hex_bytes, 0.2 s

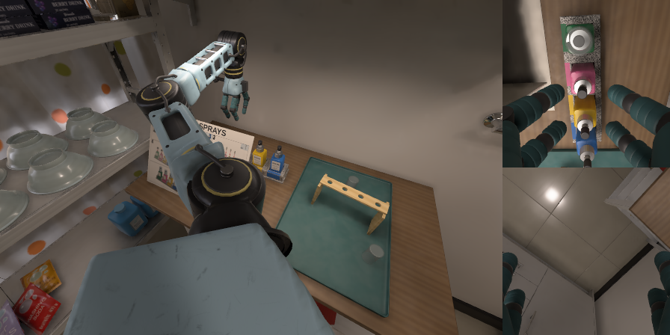R 514 251 -163, 0 100 0, -22 0 98, 112, tips 19 -66 131, 19 66 131, -19 66 131, -19 -66 131. L -57 361 657, 0 100 1, 48 -1 88, 35, tips 19 26 131, 19 -26 131, -19 -26 131, -19 26 131. Base. Head 77 45. Camera 606, 0 70 71, 100 0 0

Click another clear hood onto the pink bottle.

8008008008008008000008008008008008008008008008008008008005B785C89D800800800AE2800800800800800800800800800800800800800800800800800
